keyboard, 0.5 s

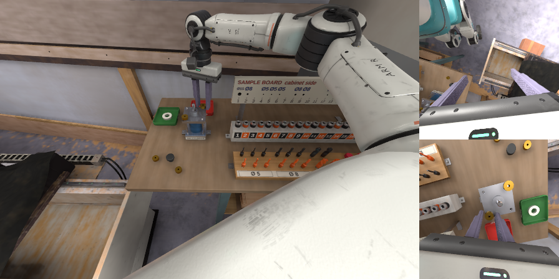R -27 352 483, 0 100 0, -92 0 40, 34. L -384 145 9, 0 100 0, -89 0 -45, 128. Base. Head -26 50. Camera 489, 0 77 64, 100 0 0

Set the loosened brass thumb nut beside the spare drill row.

R> e58
